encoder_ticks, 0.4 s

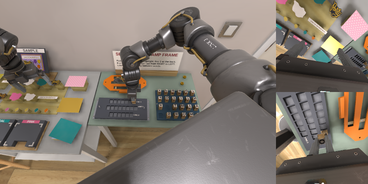R joints 86 25 -116 101 -63 -9 -75, 476 -197 83, -1 -1 -100, 87 -50 0, 20. L joints 94 2 -133 30 -68 38 118, 701 236 205, 1 0 -100, -10 -100 0, 110. Torso joints 839. Base. Head -28 55. Camera 114 -34 717, 50 -27 -82, -47 -88 0
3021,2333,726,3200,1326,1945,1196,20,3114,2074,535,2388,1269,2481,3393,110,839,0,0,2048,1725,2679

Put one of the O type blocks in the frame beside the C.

3017,2301,732,3142,1328,1963,1175,0,3114,2074,535,2388,1269,2481,3393,110,839,0,0,2048,1726,2679
